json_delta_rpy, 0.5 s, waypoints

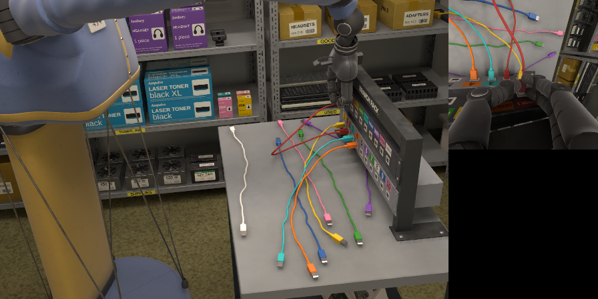R 806 82 166, -7 32 -94, -36 87 32, 3, tips 0 -16 176, 15 5 177, -15 14 178. Base. Camera 882 -1336 802, -25 83 -49, 96 25 -7

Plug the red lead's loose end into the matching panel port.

{"arm": {"position": {"x": -2.9, "y": -1.4, "z": -2.8}, "rotation": {"roll": 0.2, "pitch": -0.8, "yaw": -0.2}, "grip": 0.00, "thumb": {"thumb_x": 0.0, "thumb_y": 13.7, "thumb_z": -5.9}, "index": {"index_x": 0.0, "index_y": -10.1, "index_z": -4.3}, "middle": {"middle_x": 0.0, "middle_y": -12.7, "middle_z": -5.2}}}
